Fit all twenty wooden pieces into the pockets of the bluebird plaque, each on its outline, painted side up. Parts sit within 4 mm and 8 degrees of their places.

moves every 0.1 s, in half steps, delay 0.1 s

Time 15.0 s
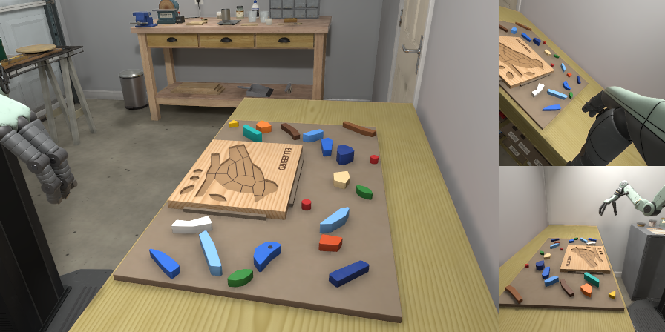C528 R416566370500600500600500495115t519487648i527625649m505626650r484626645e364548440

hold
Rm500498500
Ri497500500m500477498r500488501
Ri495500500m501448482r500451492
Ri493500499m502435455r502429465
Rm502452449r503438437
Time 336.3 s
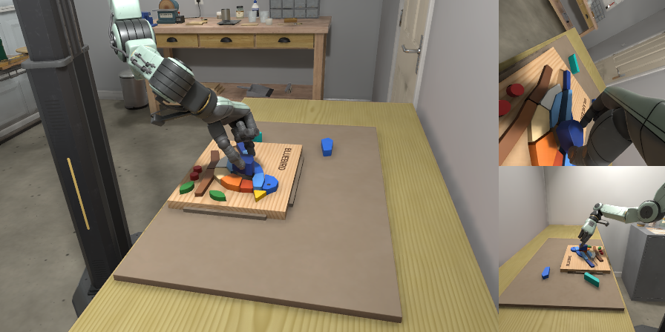C528 R494602457543589486539496592024t520525648i520585650m508554576r487551567e424543512

R500508500
R499508503
R501504502
R501502502
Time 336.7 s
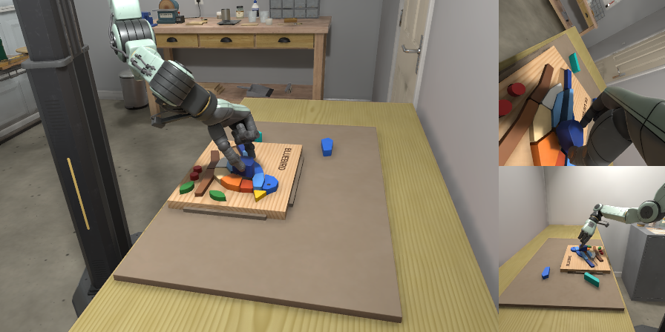C528 R494604458543589485540496592024t520525648i520585650m508554576r487551567e424544513

R501502502
R500504500
R498504501500498500500
R498504501
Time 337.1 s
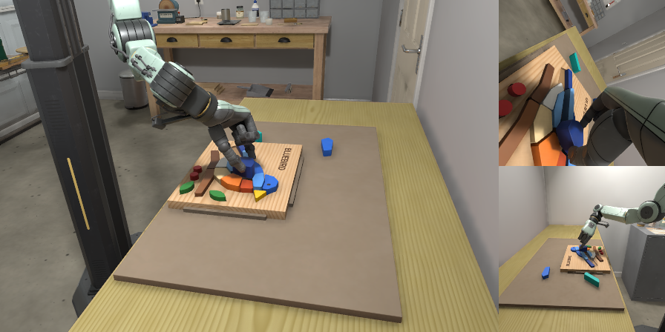C528 R494604458543589485540496592024t520525648i520585650m508554576r487551567e424543512

R498506501500498500500
R500508500
R500510500
R500510500
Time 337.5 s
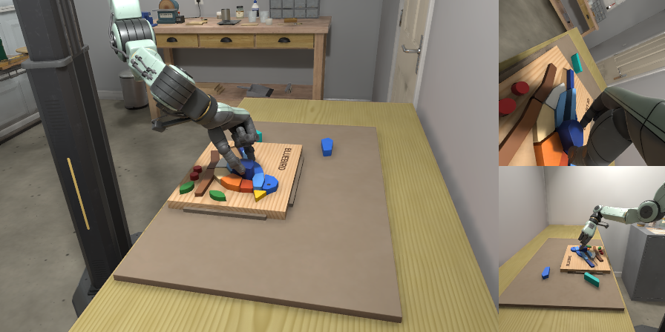C528 R494606458543589486539496592024t520525648i520585650m508554576r487551567e424543512

R500510500
R500510500
R500506500
R501500497500498500500
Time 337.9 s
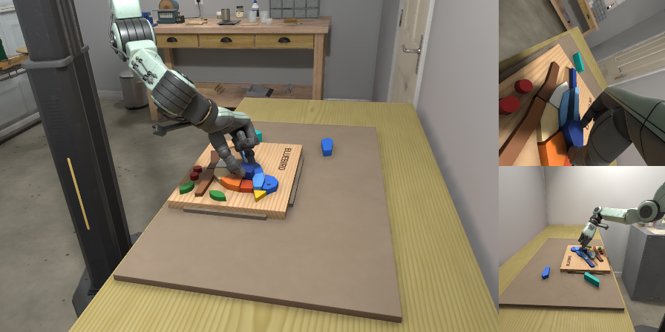C528 R494608458543589486539496592024t520525648i520585650m508554576r487551567e424543511

hold
hold
hold
R500502500t501505499i501495499
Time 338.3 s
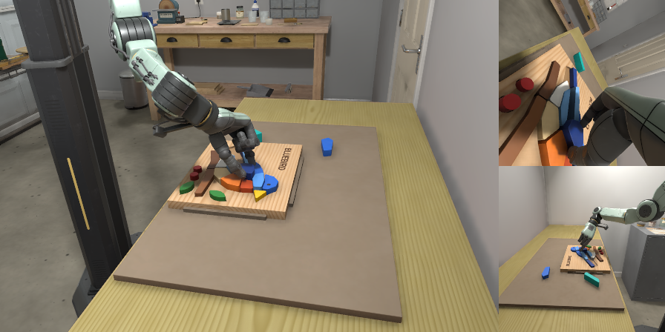C528 R494608457543589486538496592024t520525648i520585650m508554576r487551567e424542511

Rt500501500i500499500
Rt500499500i500501500
hold
Rt500499500i500501500
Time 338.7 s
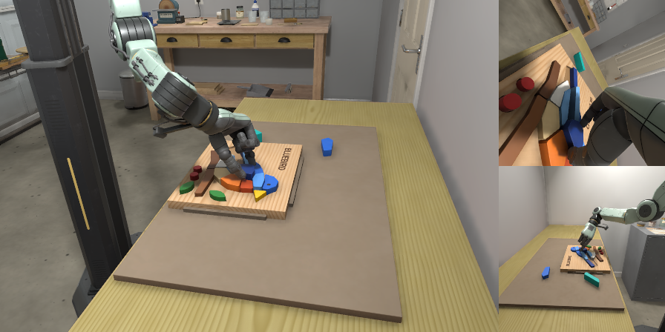C528 R494609457543589486538496592027t520524648i519586650m508554576r487551567e425542511

Rt500499500i500501500
Rt500496500i500504500
Ri500505500m500499503r500499502
Rt500498500m500499507r500499506
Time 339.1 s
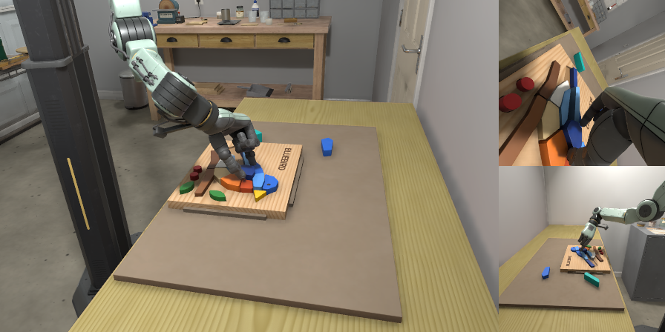C528 R494609457543589486538496592031t520521648i519590650m508553577r487551568e425542511

Rm500498509r500497508
R501496502m500499508r500498508
R501490502m499500506r500499506
R498482501r500500504
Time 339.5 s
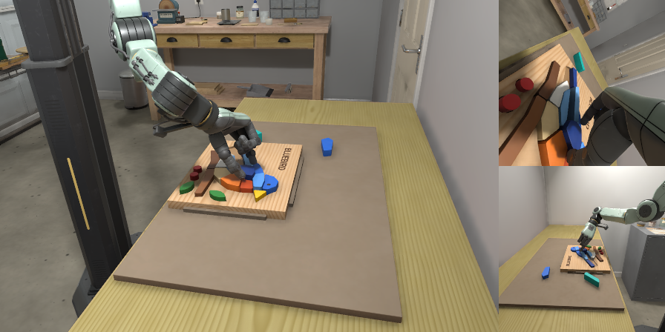C528 R494608457543589486538496592032t520521648i519592650m508552587r487548577e424542511

R500474500m500501503
R500482500
R500494500r500500501
hold
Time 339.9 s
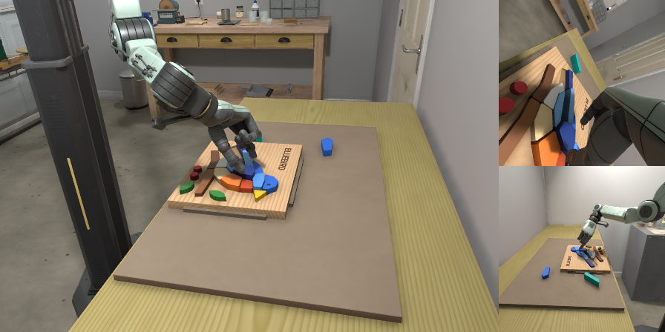C528 R494604457543589486538496592032t520521648i520592650m508553590r487548580e424543512

hold
Rt500499500i500501500
Rt500493501i500509501
Rt500482502i500519501
Rt500473500i500528499
Rt500478499
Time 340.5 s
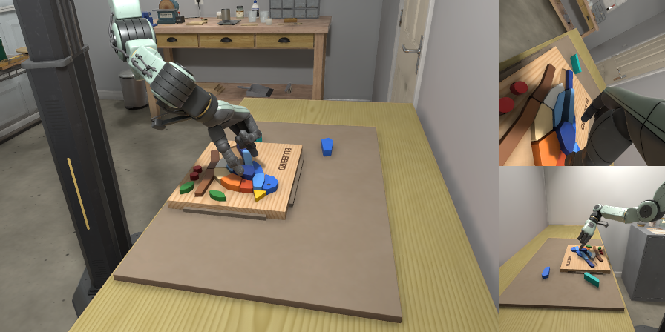C528 R494604457543589486538496592058t520504650i519611651m508553590r487548580e424543511

Rt500483497i500514497
hold
hold
hold
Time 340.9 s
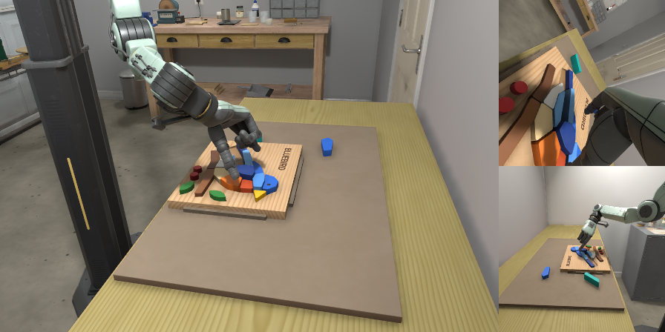C528 R494604457543589486538496592081t519488647i519624648m508553590r487548580e424543511

R500498513501502504500t500507501i500493501
R503498528502506506500t500511501i500489501
R505498549502510508500t500513501i500487501
R506498565506514511500t500512500i500489500
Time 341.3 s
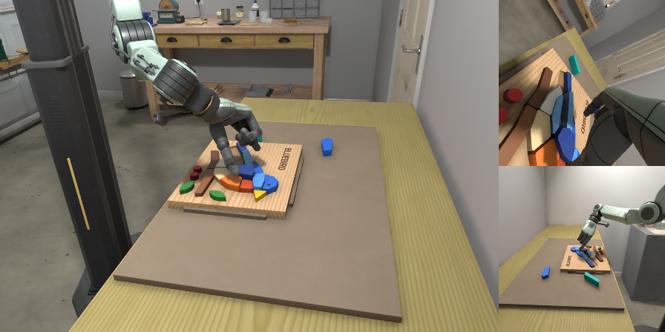C528 R494604463539591486542496591066t520498649i519614650m508553590r487548580e423546517

R507498582506518513500t500511500i500489500
R509498592509522514500t500510499i500489497
R509500598511522513500t500510494i500489491
R509500598511522513500t501511487i501490486
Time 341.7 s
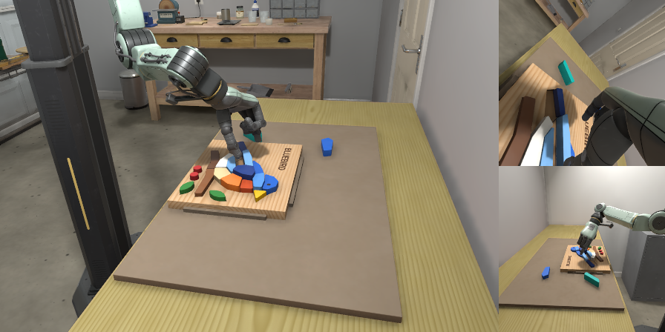C528 R495604483526595486556497583045t520511647i519598646m508553590r487548580e419553533

R510500596513522513500t502511482i503491484
R510500596513520513500t501506487i502491489
R508500596513520513500t501506492i502491495
R507500594514522512500t501507497i501491499
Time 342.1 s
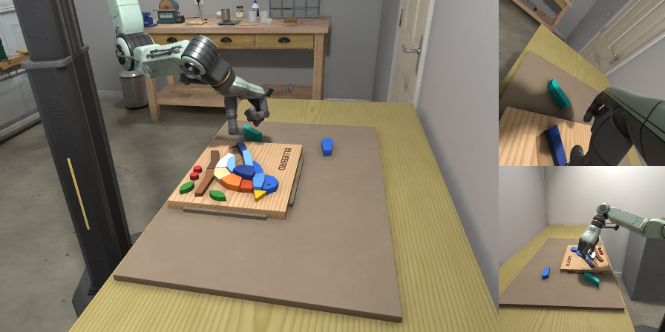C528 R497604505514599491570497572028t521522630i522586630m508553590r487548580e413557547

R507500588514520510500t501510499i501495500
R507500580513518508500t500501501i500499500
R505504568513516506500t500502499i501496498m500500498r500500498
R504508551510512505500t500499499i500499500m499500500r500500499
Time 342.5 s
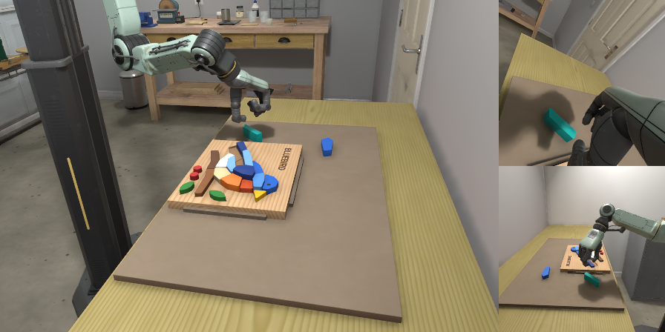C528 R498604523505600499580497560020t522528630i523581630m508553589r487548580e408559555

R503514535508508504500t500504499r500500501
R501518523t500503499i500498500r500500501
R502520512502502499500t501508498i501492497m500500497r500500497
R502518506502502499500t500501500i500501500m501500500r500500499
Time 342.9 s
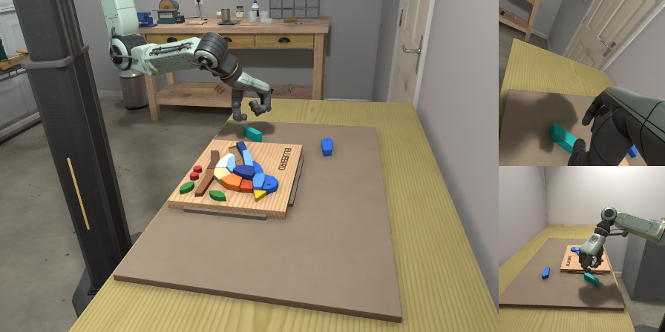C528 R498608529503600502582496557013t522532628i524578629m507553589r487548579e405559557

R499510503t500500501i500503501r500500501
R500504500m500500502
hold
hold
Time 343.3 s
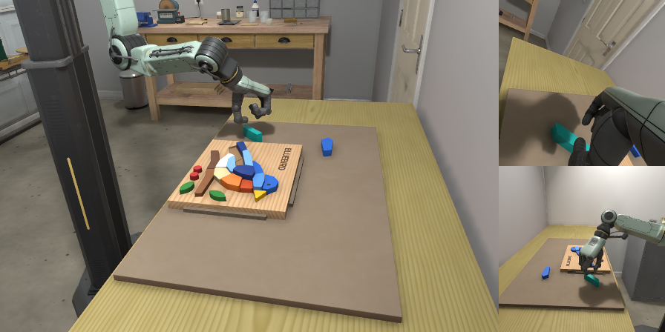C528 R498609529503600502582496557015t522533629i523580630m508552589r487548580e405559557

R500510500
R500522500
R500528500
R500530500
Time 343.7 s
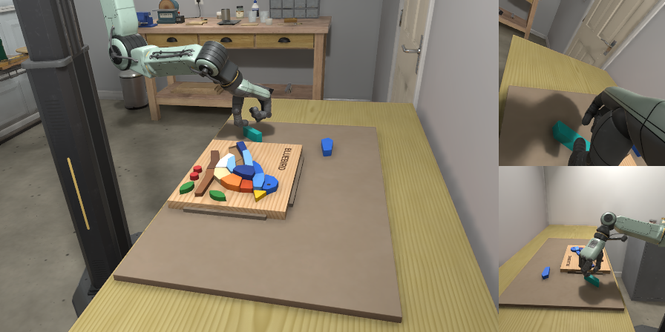C528 R498613529503600503582496557015t522533629i524580630m508552589r487548580e405559557

R500524500
R498514501
hold
hold
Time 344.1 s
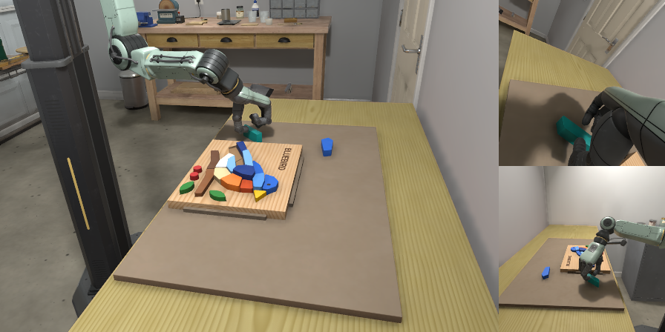C528 R498617529503600502582496557015t522533629i524580630m508552589r487548580e405559557

R500500500
hold
Rt500502500i500498500
Rt500505500i500495500
hold
Ri500495500
Ri501495500
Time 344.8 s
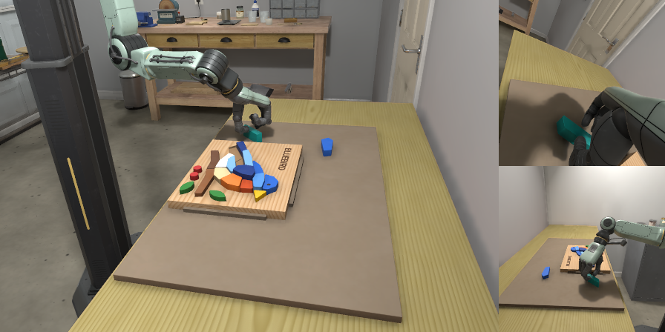C528 R498617529503600502582496557008t522537629i524576630m508552589r487548580e405559557

Rt500501500i501495500
Rt500502500i501495500
Rt500503500i500495500
Rt500500499i500499499r500500499
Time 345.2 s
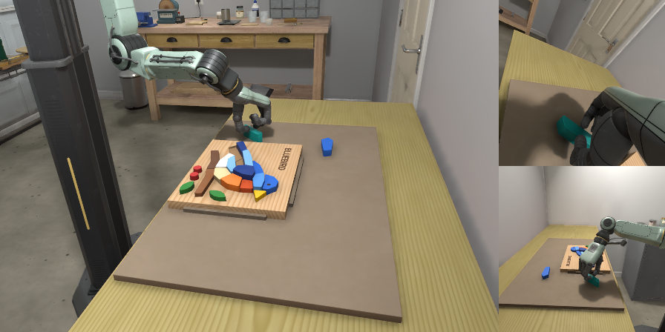C528 R498617529503600502582496557005t522538629i524572631m508552589r487548580e405559557

Rt500502498i500497498m500500497r500500497
Rt501505497i501495497m500500496r500500496
hold
Rt501507497i501494497m500500496r500500496
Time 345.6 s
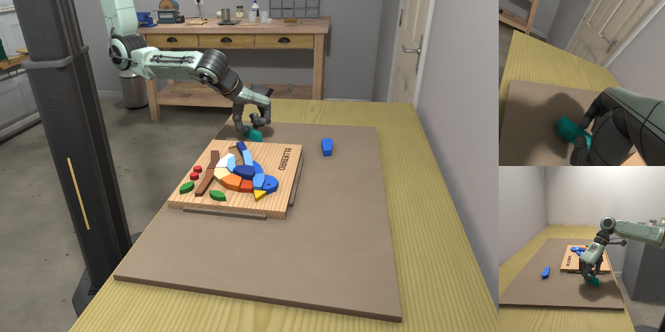C528 R498617529503600502582496557005t522537629i524571631m508553586r487549576e405559557

Rm500500496
Rr500500497
Rm500500496r500501497
hold
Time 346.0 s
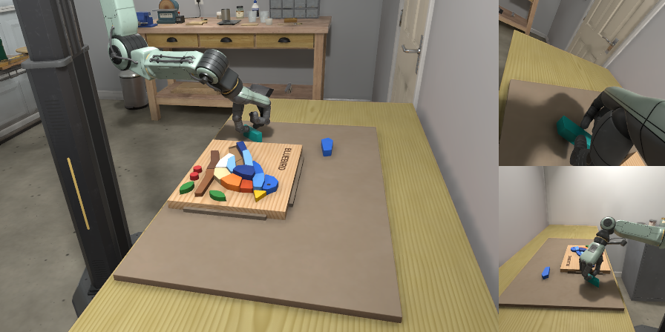C528 R498617529503600502582496557005t522537629i524571631m508553582r487549573e405559557

R500498500m500500496r500501497
R500492500
R500482500m500501497r500501497
R501468496500502500500
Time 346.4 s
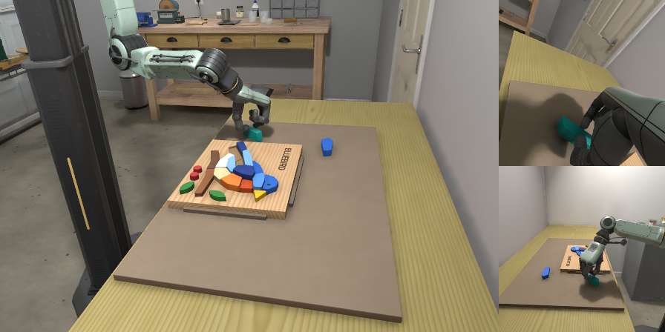C528 R498615529503600502582496557005t522537629i524571631m508553578r487550569e405559557

R499456490500504500500
R496448474500508500500m500501499r500501499
R494450456501512502500
R492468435501516502500
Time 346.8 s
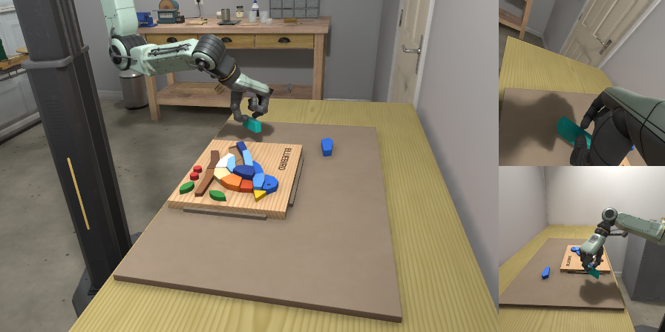C528 R497604524503600502586496551006t522537629i524571631m508554576r487551568e406559556

R489490421500520500500
R486500412500524500500
R486500404498526501500
R485500402498526501500
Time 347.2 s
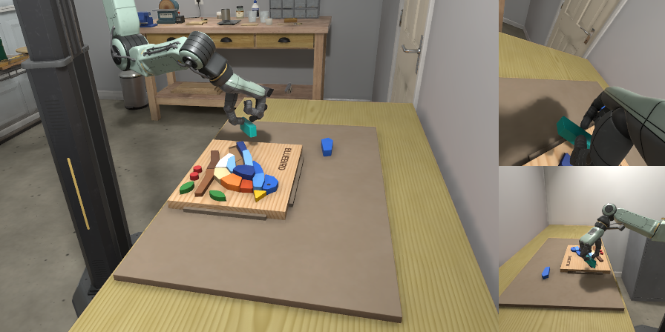C528 R495603504504600502593496536006t522537629i524571631m508554576r487551568e409558551

R486500404499526503500
R488500409499524503500
R488500418498522501500
R491500432498518501500
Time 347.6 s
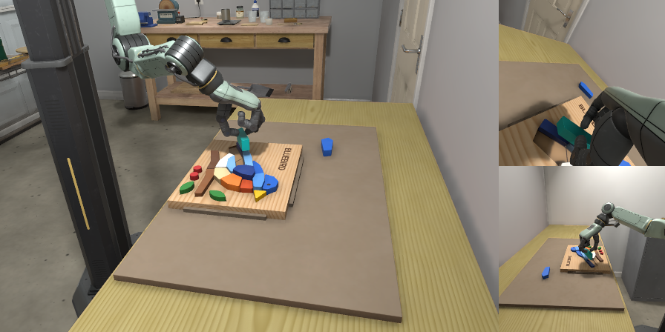C528 R492603484503600502598496518006t522537629i524571631m508554576r487551568e412557543

R493500446498514501500
R494500462498510501500
R497502478498506501500
R498502488498504501500
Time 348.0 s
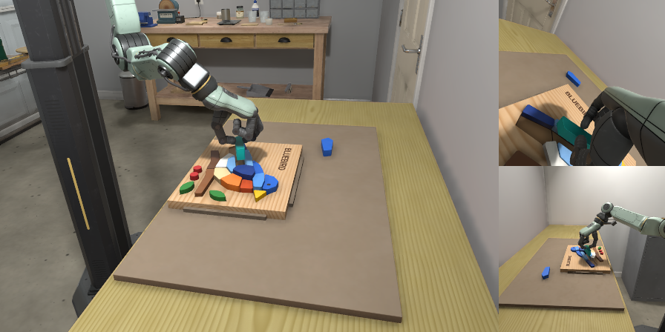C528 R490603475503600501599497510006t522537629i524571631m508554576r487551568e414556539

hold
R499500498
R500500500
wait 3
R500502500502500499500
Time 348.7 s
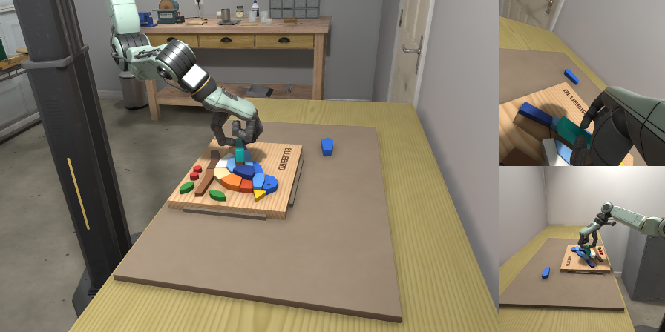C528 R490604474503600500600497509006t522537629i524571631m508554576r487551568e414556539

R500506500504500501500
R499508498
R500508500
R500510500
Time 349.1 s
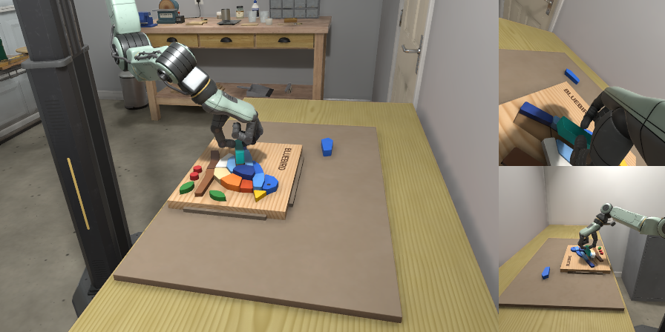C528 R490605474503600502600497509006t522537629i524571631m508554576r487551568e414555538

R501510502
R500510500
R500510500
R500510500
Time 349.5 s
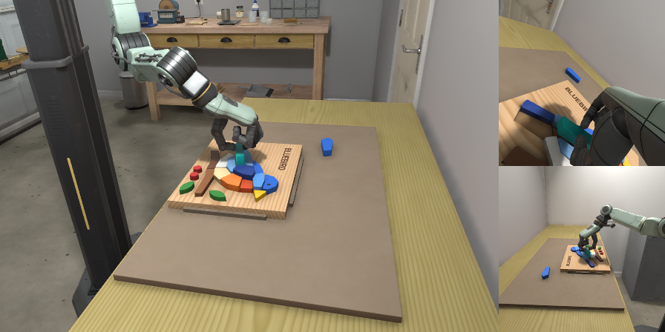C528 R490607474503600502600497509006t522537629i524571631m508554576r487551568e414555538

R500510500
R500510500
R500510500
R500510500t500506498i501493497
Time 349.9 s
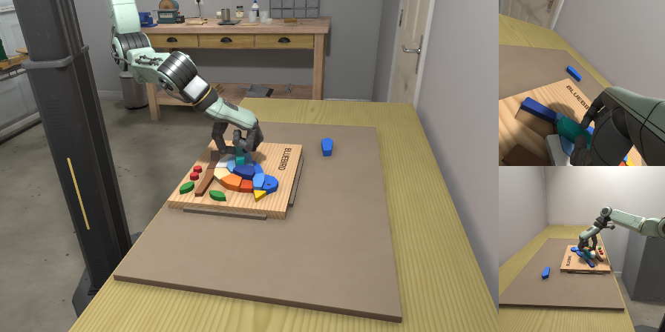C528 R490610474503600502600497509006t522537629i524571631m508554576r487551568e414555538

R500510500
R500510500
R500508500
R500504500500502500500
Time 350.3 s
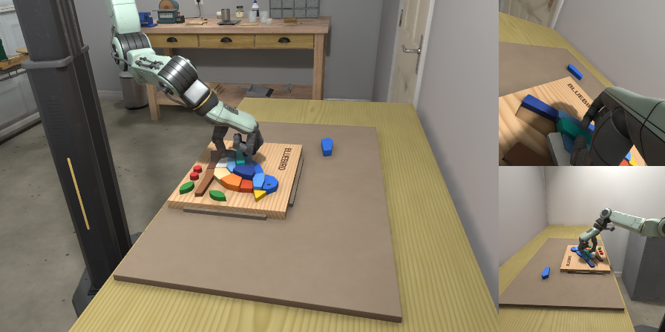C528 R490612474503600502600497509006t522537629i524571631m508554576r487551568e414555538

R501502497500504500500
hold
R500500500
hold
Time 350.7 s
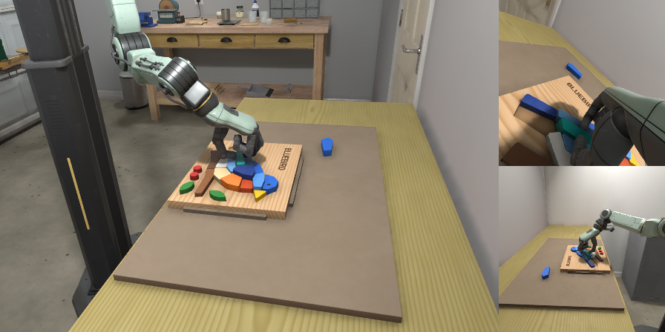C528 R491612474503600502600497507006t522537629i524571631m508554576r487551568e414555538

hold
R500500500t500504499i500497499
R500502500t499500500i500499500
Rt500499500i500501500
hold
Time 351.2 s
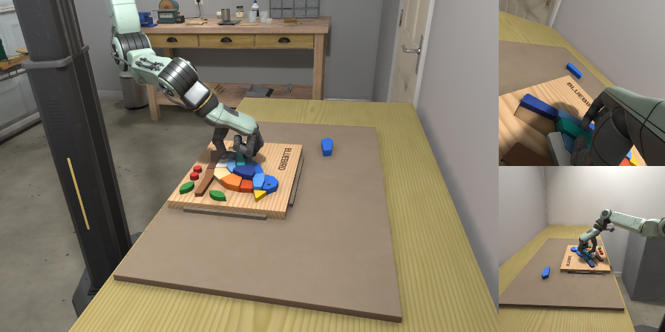C528 R491613473503600502600497507007t522537629i524571631m508554576r487551568e414555538

Rt501498500i500502500
Rt500497500i499504500m500499503r500499502
Rt500499500i499503500m500498508r500499506
R500496500t500497500i499505500m500498509r500497508
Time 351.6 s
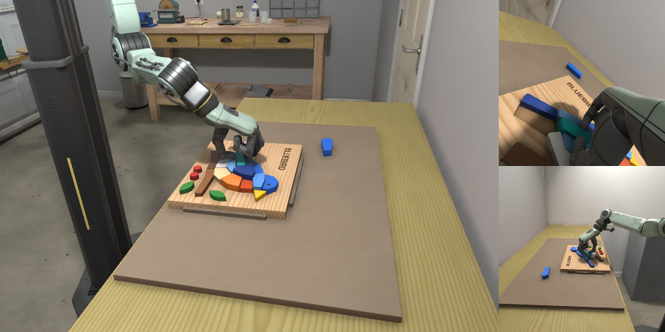C528 R491613473503600502600497507010t522534629i524574631m508553579r487550570e414555538

R500492500t500495500i499507500m500499509r500498508
R500486500t500492500i499509500m500500506r500499506
R503484501t500494500r500500504
R515488508502502499500t500498500m500500502
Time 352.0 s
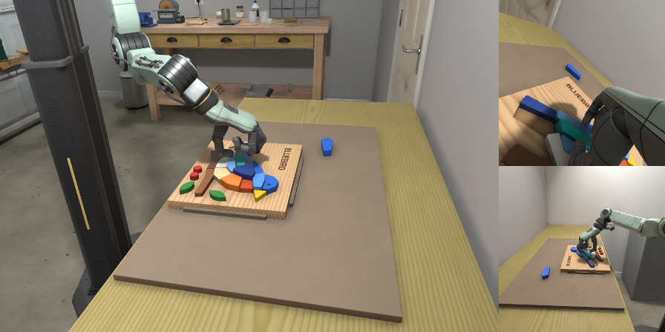C528 R491610474503600502600497507021t522528629i523583631m508552588r487549578e414555538

R530494515506502500500
R550498524511504501500m500500501
R569500532515508500500
R582502539518510498500
